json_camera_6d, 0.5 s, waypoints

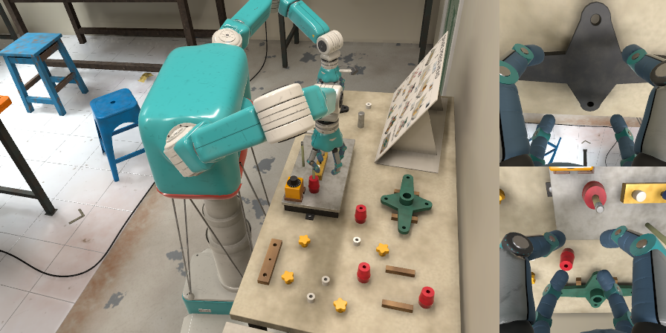R 212 -6 1210, 12 74 66, 89 -38 26, 48, tips 0 -31 123, 31 0 123, 0 30 123, -31 0 123. L 298 -266 1657, 11 74 66, 51 53 -68, 95, tips 0 54 123, 54 0 123, 0 -54 123, -54 0 123. Base. Camera 983, -13 -74 -66
{"right": {"position": [0.212, -0.006, 1.210], "rotation": [-0.445, -0.553, 0.705, 0.887, -0.380, 0.262], "gripper": 0.048, "thumb": [0.000, -0.031, 0.123], "index": [0.031, 0.000, 0.123], "middle": [0.000, 0.030, 0.123], "ring": [-0.031, 0.000, 0.123]}, "left": {"position": [0.298, -0.266, 1.657], "rotation": [0.855, -0.410, 0.319, 0.507, 0.528, -0.681], "gripper": 0.095, "thumb": [0.000, 0.054, 0.123], "index": [0.054, 0.000, 0.123], "middle": [0.000, -0.054, 0.123], "ring": [-0.054, 0.000, 0.123]}, "base": [0.000, 0.000, 0.000]}

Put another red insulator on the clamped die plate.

{"right": {"position": [0.308, 0.091, 1.209], "rotation": [0.044, -0.659, 0.751, 0.992, -0.061, -0.111], "gripper": 0.048, "thumb": [0.000, -0.031, 0.123], "index": [0.030, 0.000, 0.123], "middle": [0.000, 0.031, 0.123], "ring": [-0.031, 0.000, 0.123]}, "left": {"position": [0.298, -0.266, 1.657], "rotation": [0.855, -0.410, 0.319, 0.507, 0.529, -0.680], "gripper": 0.095, "thumb": [0.000, 0.055, 0.123], "index": [0.054, 0.000, 0.123], "middle": [0.000, -0.054, 0.123], "ring": [-0.054, 0.000, 0.123]}, "base": [0.000, 0.000, 0.000]}
